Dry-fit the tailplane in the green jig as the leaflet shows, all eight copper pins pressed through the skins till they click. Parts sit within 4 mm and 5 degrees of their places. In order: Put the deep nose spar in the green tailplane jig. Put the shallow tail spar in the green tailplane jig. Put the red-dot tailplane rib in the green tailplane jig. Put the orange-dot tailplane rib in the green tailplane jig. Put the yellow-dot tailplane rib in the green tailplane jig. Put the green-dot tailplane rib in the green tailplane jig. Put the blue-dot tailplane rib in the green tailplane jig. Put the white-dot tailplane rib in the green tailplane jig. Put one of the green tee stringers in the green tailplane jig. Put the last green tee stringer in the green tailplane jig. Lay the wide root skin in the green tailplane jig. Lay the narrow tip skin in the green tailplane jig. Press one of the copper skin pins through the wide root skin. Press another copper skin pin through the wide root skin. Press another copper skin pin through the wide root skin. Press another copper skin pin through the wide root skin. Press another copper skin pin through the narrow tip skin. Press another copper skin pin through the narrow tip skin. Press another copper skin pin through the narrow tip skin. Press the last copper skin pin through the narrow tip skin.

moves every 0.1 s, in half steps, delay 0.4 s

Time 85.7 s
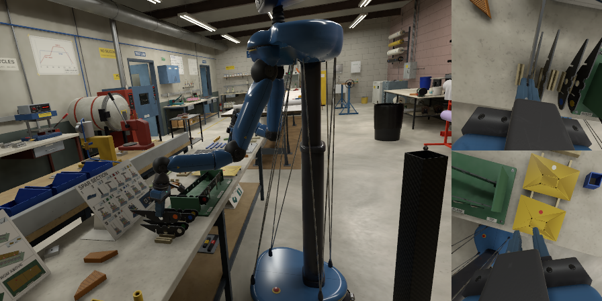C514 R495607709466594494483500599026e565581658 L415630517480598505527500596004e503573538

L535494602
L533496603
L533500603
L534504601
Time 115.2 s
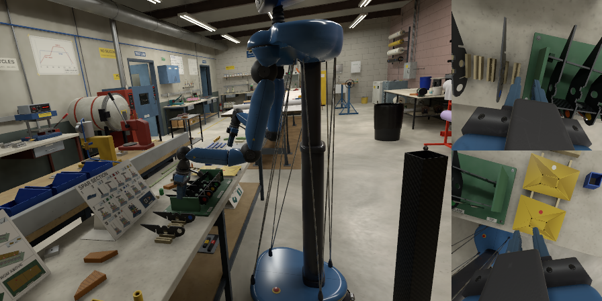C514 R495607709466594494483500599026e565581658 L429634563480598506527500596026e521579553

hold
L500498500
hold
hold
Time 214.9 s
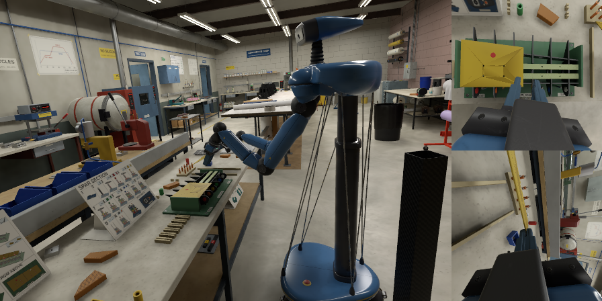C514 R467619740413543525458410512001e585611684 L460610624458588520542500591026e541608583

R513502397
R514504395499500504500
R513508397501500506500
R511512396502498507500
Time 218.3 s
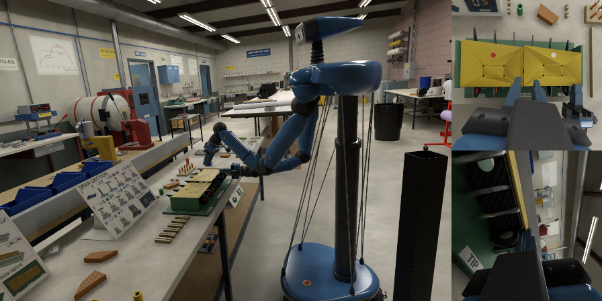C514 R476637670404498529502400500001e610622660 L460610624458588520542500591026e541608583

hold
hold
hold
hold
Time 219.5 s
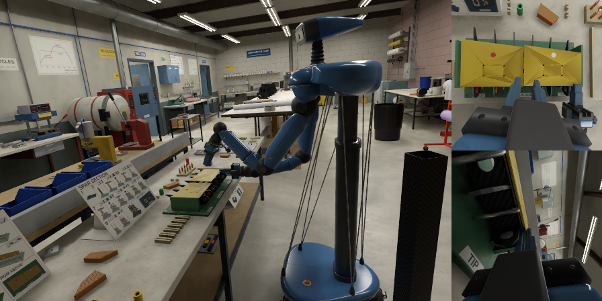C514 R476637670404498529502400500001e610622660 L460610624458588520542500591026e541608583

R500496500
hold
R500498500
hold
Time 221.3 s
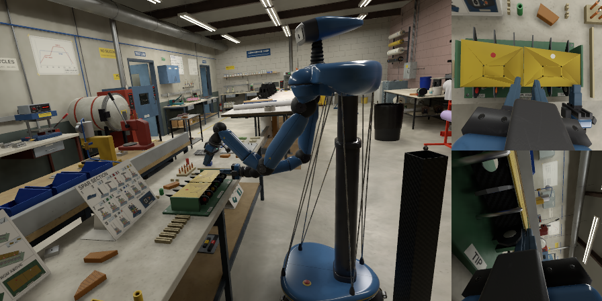C514 R476639670404499529501400500001e610622660 L460610624458588520542500591026e541608583

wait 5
R502500501500502500514
hold
hold
hold
hold
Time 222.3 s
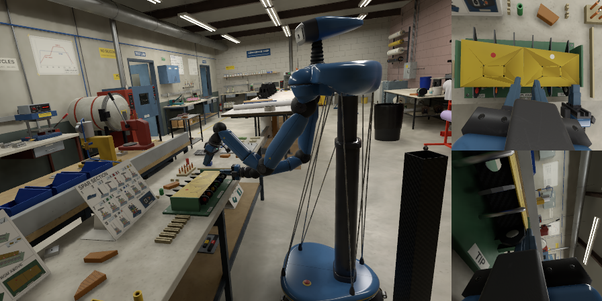C514 R476640670404499529501400500001e610622660 L460610624458588520542500591026e541608583

hold
R502498497 L502502494500502500500
R507498498 L506508485
R514500495 L517518468498504499500
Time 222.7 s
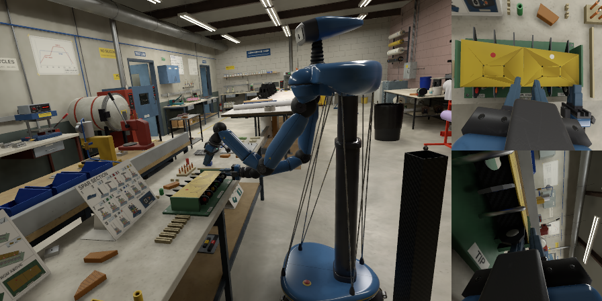C514 R477640670405499530501400500015e610622660 L460610624458588520542500591026e541608583

R523500493 L527530448497508498500
R529492492 L534540433498512496500
R528480493 L538544423498512496500
R521468496 L541546420496512495500
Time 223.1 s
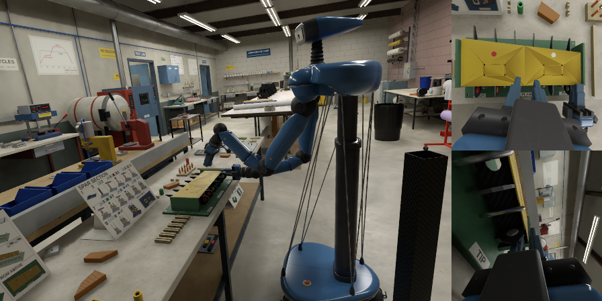C514 R478640670405499530501400500015e611622660 L461612622458588520543500590026e542609582

R513456500497500500500 L541546420495514496500
R507456510493504500500 L539548419495514496500
R502464524487508498500 L539548419496512495500
R499476537480512497500 L541548420496512495500
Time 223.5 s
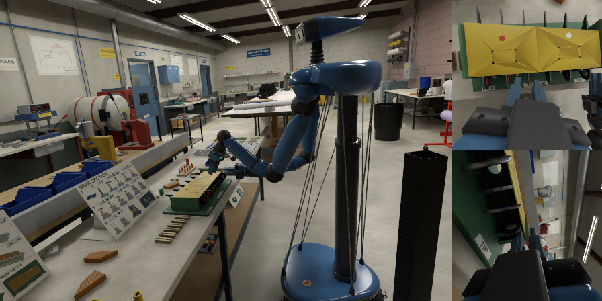C514 R483637668405500530501400500015e616622660 L469621606462590522551500586026e550615573

R498488546474516495500 L541548420496512495500
R497494550470516493500 L539546422496512495500
R497496553469516494500 L541546420495514496500
R498496552469518494500 L539546422497512498500
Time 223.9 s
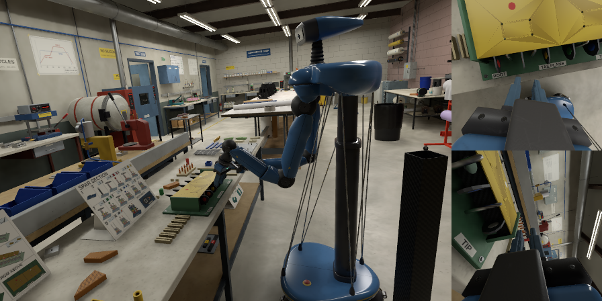C514 R484629671406503533499400508015e619623661 L477631589467592523559501580026e562620565

R498498552470518493500 L534542428498512496500
R496498548472516494500 L528534441496510495500
R497498543472516494500 L519522462497506498500
R499498537476512495500 L510512480
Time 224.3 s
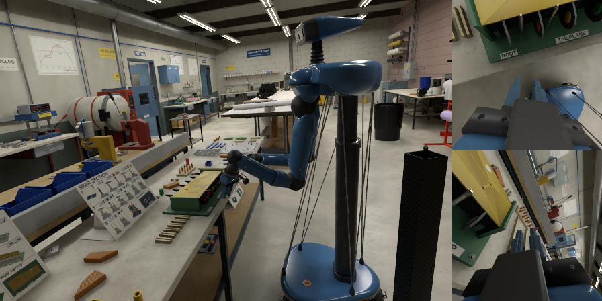C514 R484627683411516543497405530015e617622661 L486642571473593524567501574026e573622560

R499498524485508496500 L504506491
R500500513493506500500
R501498506
R502498501500500500500
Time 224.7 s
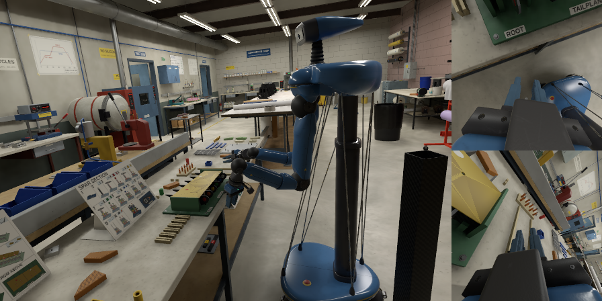C514 R483627692417530548498413550015e611622661 L492648560476594525572500570026e578622559

hold
R500500500
R500496500 L500494500
R500484500e498484499 L500482500e498484499
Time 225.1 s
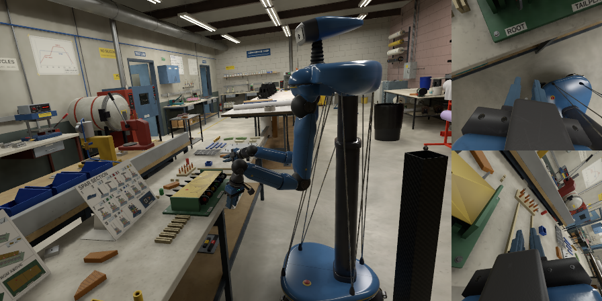C514 R483627695419533549499416554015e609622662 L492649559476594524572500570026e579622559

R500472500e500470500 L500472500e500470500
R500470500e500468500 L500472500e502468501
R500484500e500482500 L502486501e500482500
R500496500
hold
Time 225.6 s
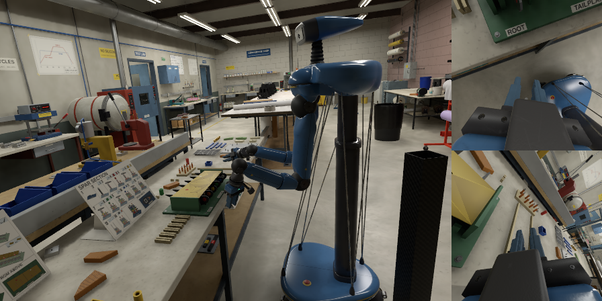C514 R483625695419533549498416554015e609621662 L492647559476594524572500570026e579621559

hold
hold
hold
B502498503
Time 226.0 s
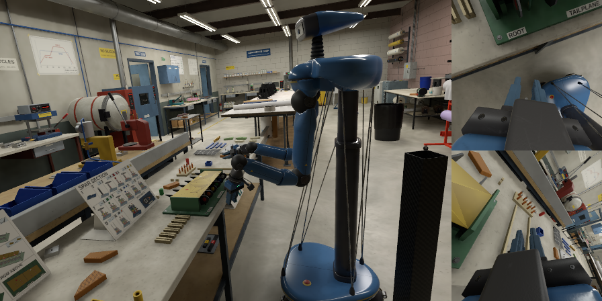C514 R483622695419533549499416554015e609616662 L492643559476594524572500570026e579617559

B508493510
B515486519
B522479528
B528474535
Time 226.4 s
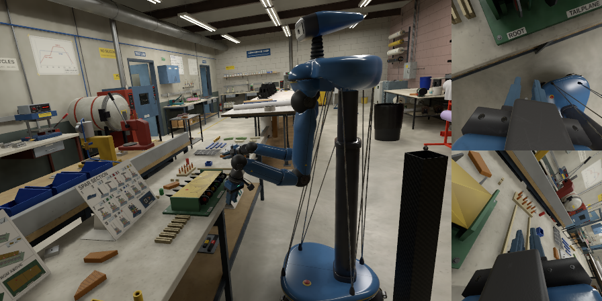C514 R483622695419533549499416554015e609616662 L492643559476594524572500570026e579617559

B532471541
B535468545
B537466548
B538466549
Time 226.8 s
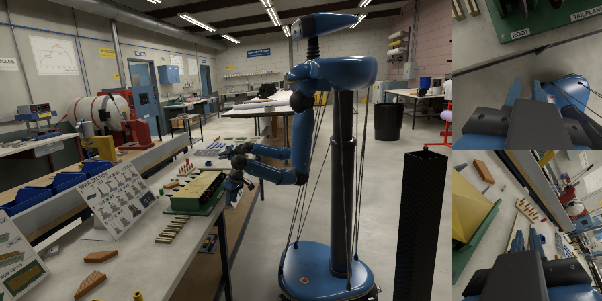C514 R473621694416532543495416554015e603616668 L491643559474594523567500574026e578617564

B538468547
B535469544
B531472540
B526476534
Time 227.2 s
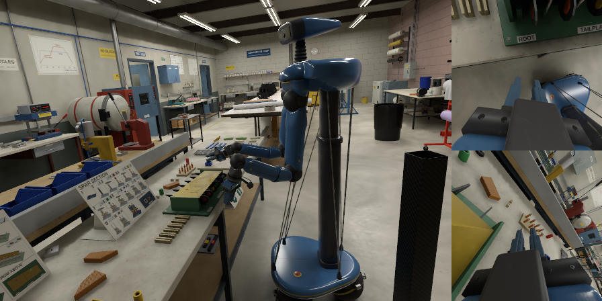C514 R452621691411533531488416553015e584616683 L488643560471594519556500583026e574617576

B521481527
B514487519
B506494510
hold
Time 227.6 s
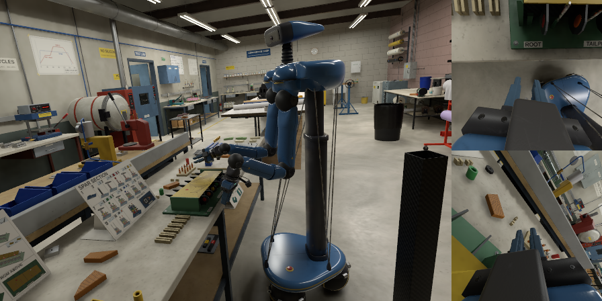C514 R431622686408533519481416551015e564616695 L484643561470594515545500590026e568617588

hold
L504498498
hold
hold
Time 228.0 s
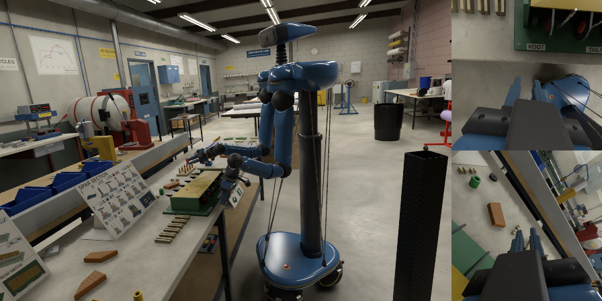C514 R424622683407533515478416550015e554616699 L483643560469594513540500592026e565617593

hold
hold
hold
hold
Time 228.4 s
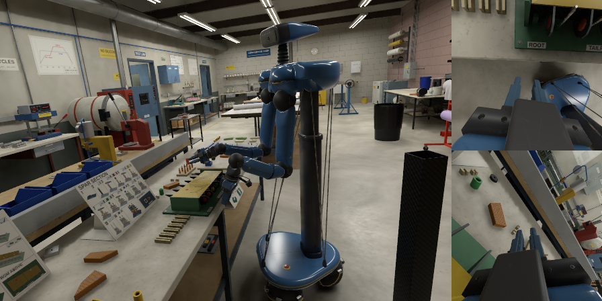C514 R426621682407533515478416549015e555616699 L484643560469594514540500592026e565617592

R500500500500500500509
R497502508497502498500
R494506515492506494500
R489510524484510491500
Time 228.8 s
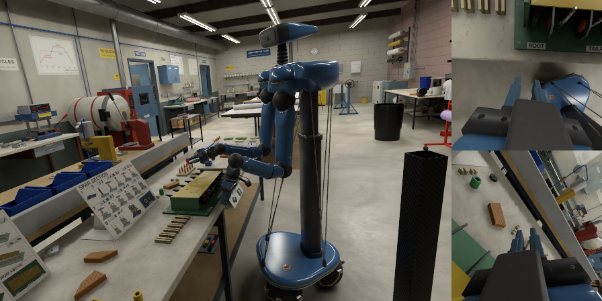C514 R425622683407533515478416549015e554616699 L484643560469594514540500592026e565617593

R483516535480514487500
R480518543475516483500
R478518546472516481500
R479520547473518479500
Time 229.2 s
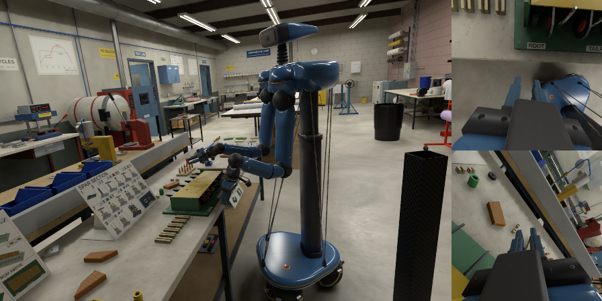C514 R424622685408536516477419554023e553616699 L484643560469594513540500592026e565617593

R479520547473518479500
R479520547472518481500
R479520547472518481500
R481518545472518481500
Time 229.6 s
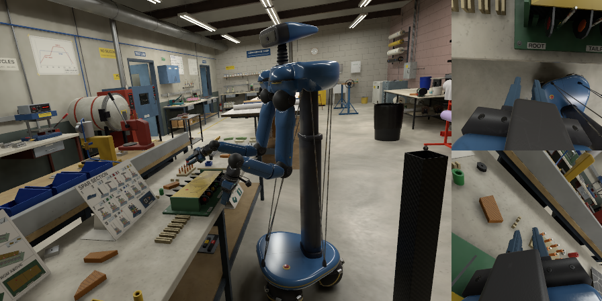C514 R420627694416551518476434571024e547615699 L484643560469594513540500592026e565617593

R479518544472518481500
R479518544473518479500
R479518544473518479500
R480518543473518482500
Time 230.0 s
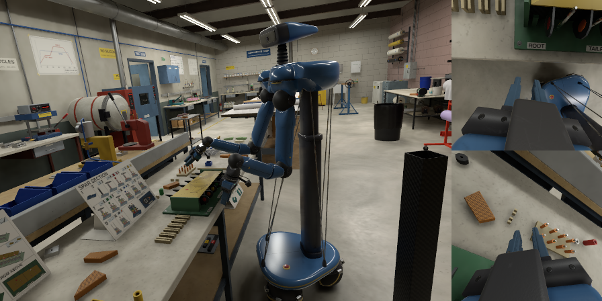C514 R415631704427566516478454586024e537612701 L484643560469594514540500592026e565617593

R480518543473518482500
R481516541473518482500
R482514537475516483500
R488510526481512488500
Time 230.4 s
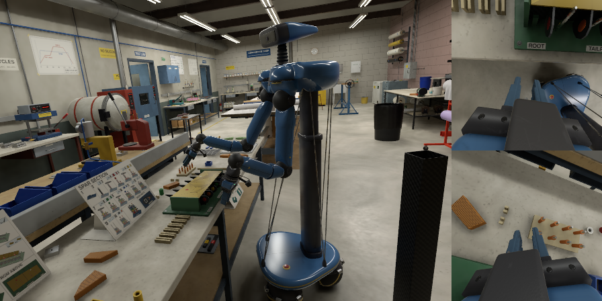C514 R410635714439579510486477596024e525607705 L484643560469594513540500592026e565617593

R494506518490508493500
R498502509495502496500
R500498503498500499500
hold
